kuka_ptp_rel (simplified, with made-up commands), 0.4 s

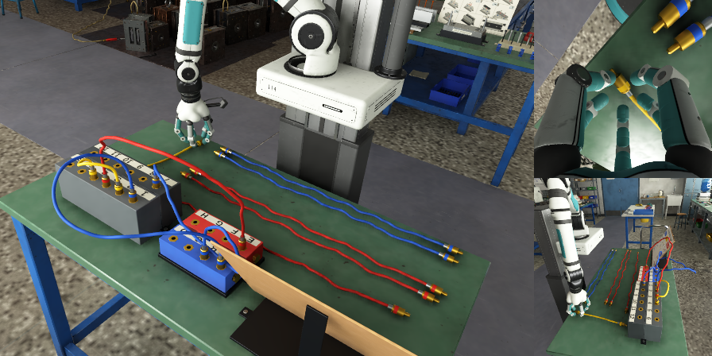R joints 69 42 129 -28 13 -33, 169 -336 32, -12 1 -99, 98 -14 -12, 42, tips 0 -29 147, 27 -9 147, 16 23 147, -17 24 147, -27 -9 147. Torso joints 796. Base. Camera 1144 564 798, -69 -44 -57, -57 82 6

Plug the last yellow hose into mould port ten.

PTP_REL {A1 0.21, A2 1.61, A3 -0.54, A4 -2.65, A5 -0.94, A6 2.49}
